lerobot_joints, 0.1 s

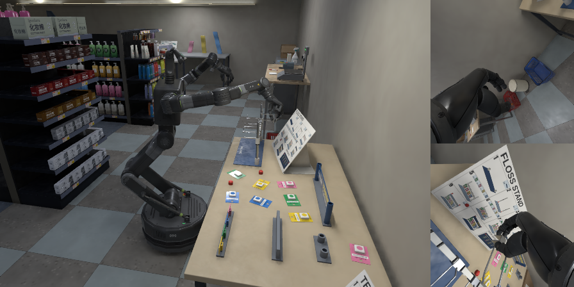R joints 108 24 -98 58 67 -82 25, 663 -254 252, -13 -44 -89, 99 -1 -14, 14, tips 15 31 124, 24 60 125, 7 60 125, -10 43 56, -22 42 51. L joints 97 71 -55 119 69 -101 12, 429 381 353, 14 46 -88, -96 28 0, 32, tips 15 -23 124, 24 -70 125, 6 -71 125, -10 -40 66, -21 -39 59. Torso joints 279. Base. Camera 186 -1940 827, 6 91 -40, 100 -6 1
{"right_j1.pos": 107.7, "right_j2.pos": 23.5, "right_j3.pos": -98.1, "right_j4.pos": 58.3, "right_j5.pos": 67.3, "right_j6.pos": -82.3, "right_j7.pos": 25.1, "right_grip.pos": 14, "right_thumb_x.pos": 15.4, "right_thumb_y.pos": 31.1, "right_thumb_z.pos": 124.4, "right_index_x.pos": 24.1, "right_index_y.pos": 59.8, "right_index_z.pos": 125.3, "right_middle_x.pos": 6.6, "right_middle_y.pos": 59.5, "right_middle_z.pos": 125.0, "right_ring_x.pos": -10.0, "right_ring_y.pos": 43.2, "right_ring_z.pos": 55.7, "right_little_x.pos": -21.8, "right_little_y.pos": 41.7, "right_little_z.pos": 50.5, "left_j1.pos": 97.5, "left_j2.pos": 70.6, "left_j3.pos": -54.6, "left_j4.pos": 118.6, "left_j5.pos": 69.3, "left_j6.pos": -101.2, "left_j7.pos": 11.7, "left_grip.pos": 34, "left_thumb_x.pos": 15.2, "left_thumb_y.pos": -23.1, "left_thumb_z.pos": 124.1, "left_index_x.pos": 23.6, "left_index_y.pos": -70.0, "left_index_z.pos": 125.4, "left_middle_x.pos": 6.4, "left_middle_y.pos": -70.6, "left_middle_z.pos": 125.5, "left_ring_x.pos": -10.1, "left_ring_y.pos": -40.5, "left_ring_z.pos": 65.9, "left_little_x.pos": -21.3, "left_little_y.pos": -38.7, "left_little_z.pos": 59.2, "t1.pos": 279.3, "forward.pos": 0.0, "left.pos": 0.0, "turn_left.pos": 0.0}

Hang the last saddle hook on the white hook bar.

{"right_j1.pos": 108.2, "right_j2.pos": 15.2, "right_j3.pos": -99.6, "right_j4.pos": 55.1, "right_j5.pos": 71.9, "right_j6.pos": -92.9, "right_j7.pos": 34.2, "right_grip.pos": 0, "right_thumb_x.pos": 16.3, "right_thumb_y.pos": 42.9, "right_thumb_z.pos": 120.8, "right_index_x.pos": 22.9, "right_index_y.pos": 55.0, "right_index_z.pos": 123.6, "right_middle_x.pos": 6.1, "right_middle_y.pos": 53.1, "right_middle_z.pos": 122.3, "right_ring_x.pos": -10.1, "right_ring_y.pos": 43.4, "right_ring_z.pos": 55.6, "right_little_x.pos": -21.1, "right_little_y.pos": 40.9, "right_little_z.pos": 51.2, "left_j1.pos": 97.7, "left_j2.pos": 70.5, "left_j3.pos": -54.5, "left_j4.pos": 118.5, "left_j5.pos": 69.4, "left_j6.pos": -101.4, "left_j7.pos": 11.6, "left_grip.pos": 33, "left_thumb_x.pos": 14.5, "left_thumb_y.pos": -22.5, "left_thumb_z.pos": 124.1, "left_index_x.pos": 23.6, "left_index_y.pos": -70.0, "left_index_z.pos": 125.4, "left_middle_x.pos": 6.4, "left_middle_y.pos": -70.6, "left_middle_z.pos": 125.4, "left_ring_x.pos": -10.2, "left_ring_y.pos": -40.6, "left_ring_z.pos": 65.6, "left_little_x.pos": -20.9, "left_little_y.pos": -38.7, "left_little_z.pos": 59.2, "t1.pos": 277.9, "forward.pos": 0.1, "left.pos": -0.2, "turn_left.pos": 0.0}
